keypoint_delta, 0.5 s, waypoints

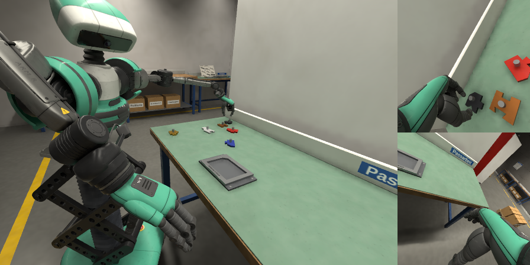R -68 313 255, 0 100 0, 100 0 -4, 96, tips 15 -12 123, 21 106 124, 4 106 125, -13 107 122, -28 104 102. L 215 358 1234, 0 99 11, -100 0 4, 18, tips 15 -24 124, 15 -70 126, 6 -44 75, -10 -40 66, -22 -39 60. Base. Camera 424, 1 38 93, 100 -3 0

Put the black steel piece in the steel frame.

R500500500 L482510454552480580549481538t500500500i500500500m500500499r500500500l500499500
